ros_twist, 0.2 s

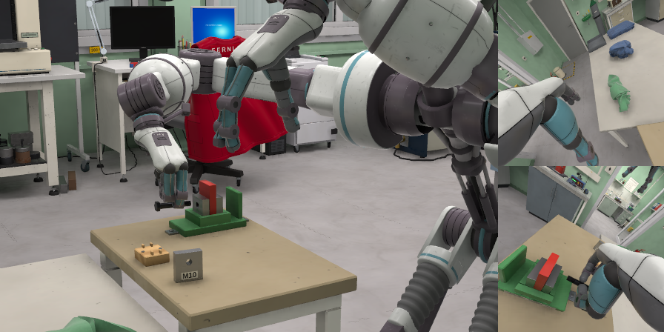R 624 -341 60, -2 1 -100, 42 91 0, 0, tips 24 44 133, 27 70 135, 9 55 79. L 859 109 320, 0 0 -100, -100 0 0, 119, tips 22 14 152, 30 -130 154, 6 -130 154. Camera 1656 807 524, -72 -65 -24, -67 74 0

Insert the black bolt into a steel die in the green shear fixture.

right_twist: {linear: {x: -0.010, y: -0.010, z: -0.041}, angular: {x: 0.02, y: 0.03, z: 0.22}}
right_gripper: {position: 0.000}
right_thumb: {thumb_x: 0.000, thumb_y: 0.000, thumb_z: 0.000}
right_index: {index_x: 0.000, index_y: 0.000, index_z: 0.000}
right_middle: {middle_x: 0.000, middle_y: 0.000, middle_z: 0.000}
left_twist: {linear: {x: 0.000, y: 0.000, z: 0.000}, angular: {x: 0.00, y: 0.00, z: 0.00}}
left_gripper: {position: 0.119}
left_thumb: {thumb_x: 0.000, thumb_y: 0.000, thumb_z: 0.000}
left_index: {index_x: 0.000, index_y: 0.000, index_z: 0.000}
left_middle: {middle_x: 0.000, middle_y: 0.000, middle_z: 0.000}
